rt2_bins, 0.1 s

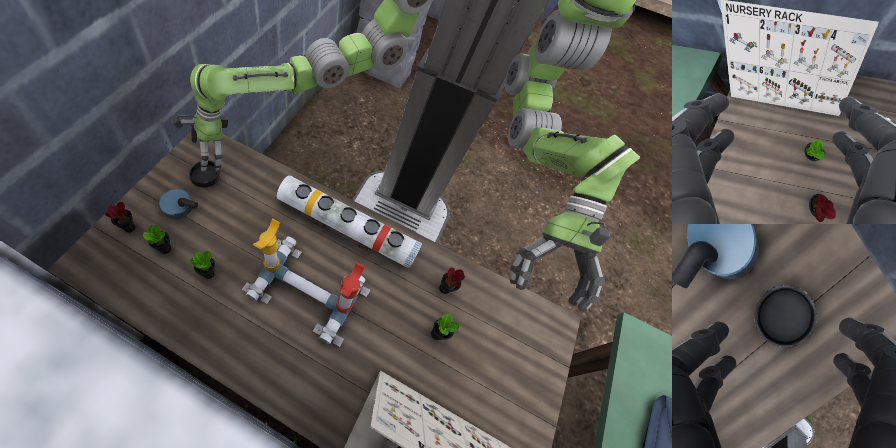R 526 -553 910, 19 -17 -97, -64 -77 1, 97, tips 18 -56 146, 18 57 146, -18 57 146, -18 -56 146. L 604 354 1167, 78 11 -62, 14 -99 1, 97, tips 18 56 147, 18 -57 147, -18 -57 147, -18 57 147. Base. Camera 1032 64 1825, -46 -16 -87, -46 88 8

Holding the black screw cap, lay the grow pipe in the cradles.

0 128 126 127 128 128 128 58 128 128 128 128 128 128 128 128 128 128 128 128 128 126 128 129 128 128 57 128 128 128 128 128 128 128 128 128 128 128 128 128 127 128
